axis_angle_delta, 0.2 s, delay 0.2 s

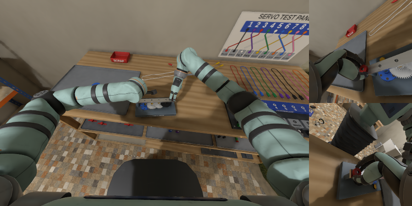R 487 -102 102, 0 0 -100, -86 52 0, 18, tips 12 23 104, 21 53 105, 5 54 105. L 475 105 102, 0 -2 -100, -89 -45 1, 18, tips 12 -23 104, 20 -54 105, 4 -54 105. Base. Head 1 48. Camera 140 1 553, 56 1 -83, 1 -100 0

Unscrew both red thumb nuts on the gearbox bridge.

right position: 0.0 0.0 0.2; rotation: -0.13 -0.10 0.99 1.7; gripper: 2.3; thumb: -0.1 -0.3 0.0; index: 0.0 0.2 0.0; middle: 0.0 0.2 0.0
left position: 0.0 0.0 0.2; rotation: 0.38 0.13 0.92 2.1; gripper: 2.3; thumb: -0.1 0.3 0.0; index: 0.0 -0.3 0.0; middle: 0.0 -0.3 0.0
